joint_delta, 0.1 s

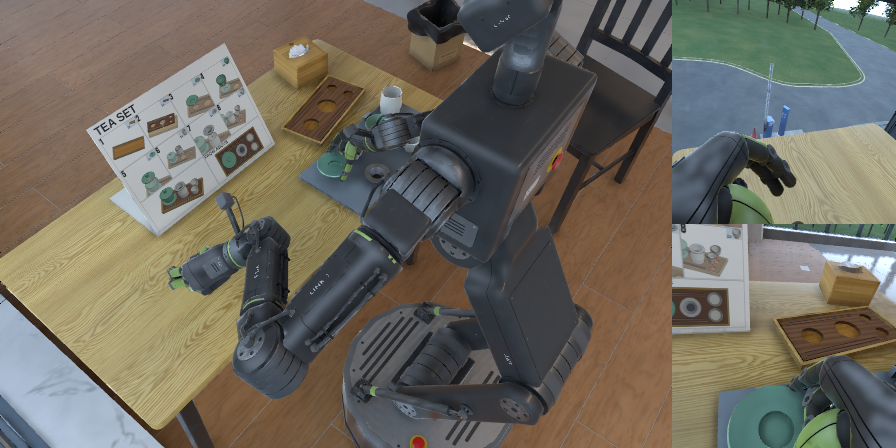R joints 23 35 -64 111 -5 -71 111, 442 -95 57, 23 39 -89, 86 -52 0, 59, tips 15 -3 125, 15 98 126, 6 45 63, -10 42 57, -22 41 52. L joints 14 68 -48 122 -3 -84 161, 442 403 155, 71 -4 -70, -6 -100 0, 31, tips 15 -24 124, 24 -70 125, 6 -70 125, -10 -40 66, -21 -39 60. Torso joints 450. Base. Camera -215 751 1158, 38 -49 -78, -78 -62 1

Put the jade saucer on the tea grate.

R541517518484555506484485t501516502i501486502m500500500r500502499l500501499 L500500500499500500500501t500500500i500500500m501500500r500500500l500500500
